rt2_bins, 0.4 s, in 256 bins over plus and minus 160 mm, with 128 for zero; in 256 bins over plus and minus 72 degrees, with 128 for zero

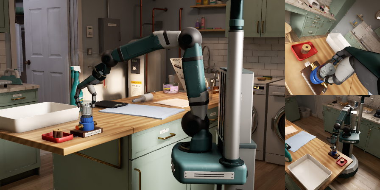R 538 -117 133, 1 2 -100, 96 -29 0, 50, tips 13 12 124, 21 77 125, 3 77 125. Base. Camera 187 1521 425, 6 -99 -15, -100 -6 0

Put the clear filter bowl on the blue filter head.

0 128 128 128 132 127 124 163 129 128 129 128 128 128 128 128 128 128 128 128
